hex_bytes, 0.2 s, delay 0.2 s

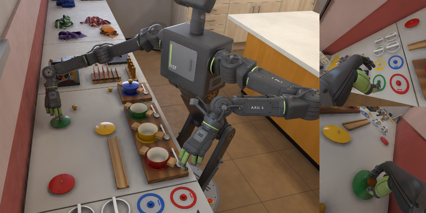R -485 890 1193, 0 100 0, 32 0 -95, 26, tips 15 26 124, 23 67 126, 7 68 126, -10 40 66, -21 39 59. L 139 706 707, 1 100 0, 73 0 68, 52, tips 15 -13 124, 24 -81 126, 6 -80 125, -10 -40 66, -22 -39 60. Base. Camera 936, 2 56 83, 100 -4 0

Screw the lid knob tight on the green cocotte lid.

8018028117FF804853F1080383C7EC7F87DA7F18097EA7F88008007E680C8007E3800800800800800800748800800800800800800800800800800800800800800800800800800
